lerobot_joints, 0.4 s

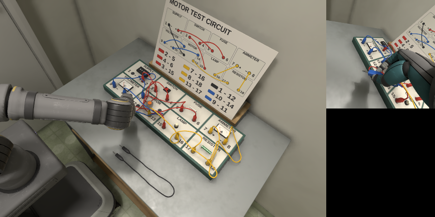R joints 48 12 8 101 41 67 -82, 427 -161 130, -7 16 -98, 88 47 2, 1, tips 14 30 104, 13 51 105, 6 37 55. Torso joints 427. Base. Camera 219 -493 744, 42 33 -84, 67 -74 4
{"j1.pos": 47.8, "j2.pos": 11.9, "j3.pos": 7.8, "j4.pos": 100.5, "j5.pos": 41.0, "j6.pos": 67.1, "j7.pos": -81.6, "grip.pos": 1, "thumb_x.pos": 13.8, "thumb_y.pos": 30.4, "thumb_z.pos": 104.2, "index_x.pos": 13.1, "index_y.pos": 50.7, "index_z.pos": 104.9, "middle_x.pos": 5.8, "middle_y.pos": 37.1, "middle_z.pos": 55.1, "t1.pos": 427.1, "forward.pos": 0.0, "left.pos": 0.0, "turn_left.pos": 0.0}

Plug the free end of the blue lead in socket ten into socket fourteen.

{"j1.pos": 39.8, "j2.pos": 2.6, "j3.pos": 10.1, "j4.pos": 110.3, "j5.pos": 28.9, "j6.pos": 33.3, "j7.pos": -60.6, "grip.pos": 0, "thumb_x.pos": 14.8, "thumb_y.pos": 45.2, "thumb_z.pos": 98.7, "index_x.pos": 15.3, "index_y.pos": 36.6, "index_z.pos": 99.8, "middle_x.pos": 5.9, "middle_y.pos": 38.1, "middle_z.pos": 52.3, "t1.pos": 427.1, "forward.pos": 0.0, "left.pos": 0.2, "turn_left.pos": 0.0}
